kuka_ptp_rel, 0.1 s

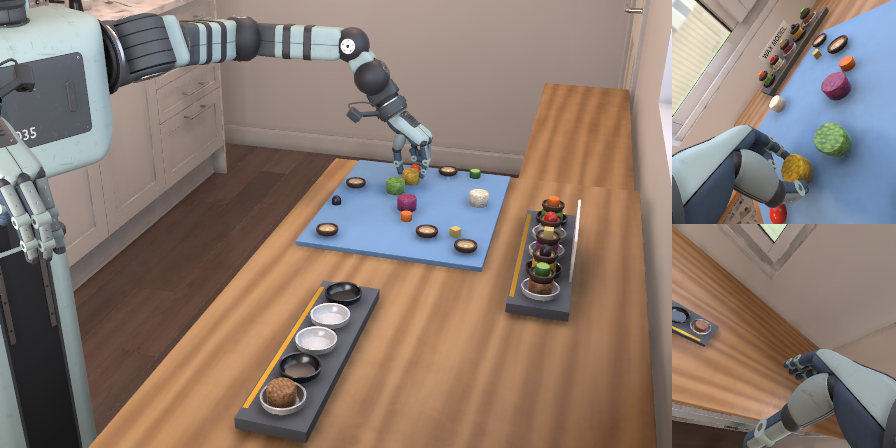R joints 150 43 51 109 63 -9 -28, 511 -234 285, 0 0 -100, 100 0 0, 81, tips 13 -10 103, 18 89 104, 3 90 105, -11 90 102. L joints 114 112 69 84 53 0 -104, 326 646 34, 0 0 -100, -97 -25 0, 19, tips 13 -16 105, 13 -60 106, 5 -37 60, -8 -34 54. Torso joints 754. Base. Camera 1221 -558 639, -61 66 -43, 74 67 0

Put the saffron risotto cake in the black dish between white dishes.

L: PTP_REL {A1 -0.15, A2 0.08, A3 1.00, A4 0.25, A5 0.86, A6 0.15, A7 0.08}
L: GRIP(3.6)
